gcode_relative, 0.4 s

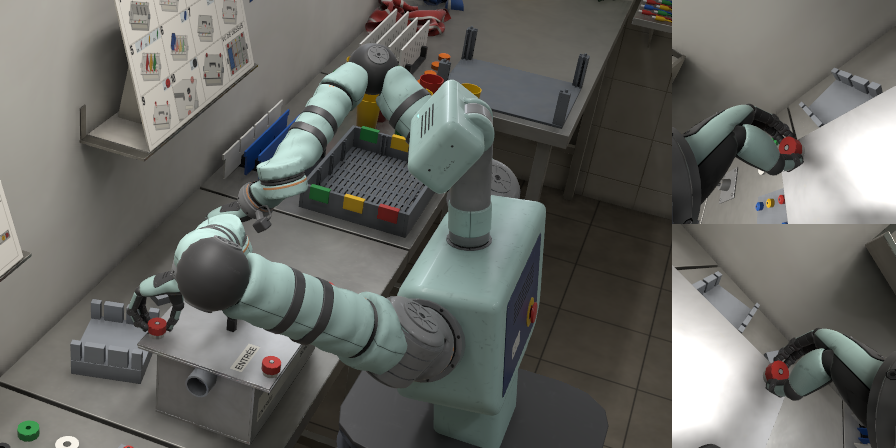R 480 -52 161, -1 1 -100, 100 3 -1, 21, tips 12 21 104, 21 54 105, 6 55 105. L 479 176 160, 0 1 -100, -96 -28 0, 21, tips 14 -21 104, 20 -55 105, 6 -56 105. Base. Camera -193 1438 1256, 26 -81 -53, -93 -36 11

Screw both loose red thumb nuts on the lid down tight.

T1 G91 G1 X0.8 Y0.8 Z0.0 A-0.1 B-0.5 C-37.9 S21.0
T1 M100 (thumb) -2.7 -17.6 4.9
T1 M100 (index) 0.5 8.7 2.7
T1 M100 (middle) 0.5 12.1 4.2
T2 G91 G1 X-1.3 Y0.6 Z-0.3 A-0.4 B0.0 C-38.4 S21.2
T2 M100 (thumb) 0.6 16.5 4.0
T2 M100 (index) 2.5 -8.3 2.0
T2 M100 (middle) 1.3 -8.9 3.0
